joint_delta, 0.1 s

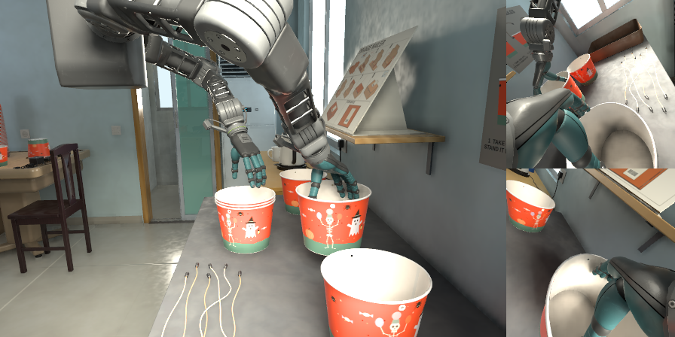R joints 68 59 -105 109 30 -37 61, 500 -215 182, 1 0 -100, 93 37 1, 96, tips 8 -25 117, 24 117 119, 4 124 120, -15 123 116. L joints 73 38 -112 120 44 -35 26, 337 -4 205, 0 0 -100, -27 96 0, 96, tips 15 13 123, 21 -106 124, 4 -106 125, -13 -107 122. Torso joints 555. Base. Camera 101 -958 453, 26 94 -21, 96 -27 -2

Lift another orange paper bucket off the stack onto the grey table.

R491479470397526612436500t501493496i500499501m501504498r499504498 L495497503504490494508500t500500500i500499500m500500500
